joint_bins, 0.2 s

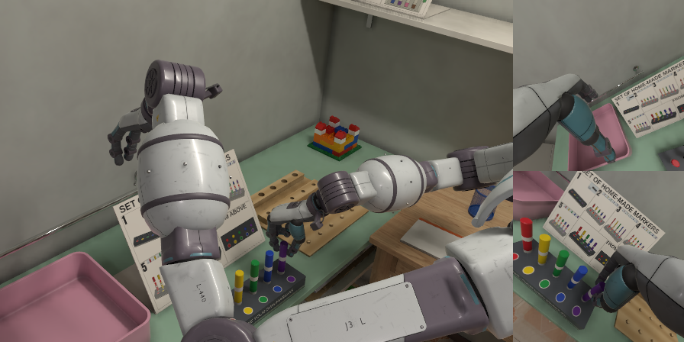R joints 55 34 -68 113 18 -79 63, 615 -11 126, 1 0 -100, 99 12 1, 9, tips 19 36 153, 24 75 154, 9 56 79. L joints 67 44 -28 103 47 -96 29, 752 316 465, 0 0 -100, -100 0 0, 119, tips 22 14 152, 30 -130 154, 6 -130 154. Torso joints 541. Base. Camera 22 889 1050, 52 -67 -54, -77 -64 6

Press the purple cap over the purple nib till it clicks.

128 128 128 129 128 127 128 39 129 123 128 127 137 128 128 128 129 128 128 128 128 128 128 128 255 128 128 128 128 128 128 128 128 128 128 128 128 128
